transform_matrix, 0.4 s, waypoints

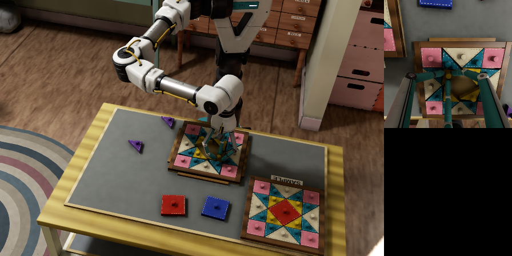R 553 -150 858, 0 0 -100, -76 -64 0, 22, tips 0 -18 199, 15 9 199, -15 8 199. Base. Camera 1578 -434 1992, -71 13 -69, 13 99 5
matrix: 0.645 -0.764 -0.003 0.553 -0.764 -0.645 0.001 -0.150 -0.002 0.001 -1.000 0.858; gripper: 0.022; thumb: 0.000 -0.018 0.199; index: 0.015 0.009 0.199; middle: -0.015 0.008 0.199
base: 0.000 0.000 0.000

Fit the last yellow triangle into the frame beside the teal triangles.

matrix: 0.645 -0.764 -0.002 0.553 -0.764 -0.645 0.001 -0.150 -0.002 0.001 -1.000 0.858; gripper: 0.000; thumb: 0.000 -0.009 0.199; index: 0.010 0.006 0.199; middle: -0.009 0.005 0.199
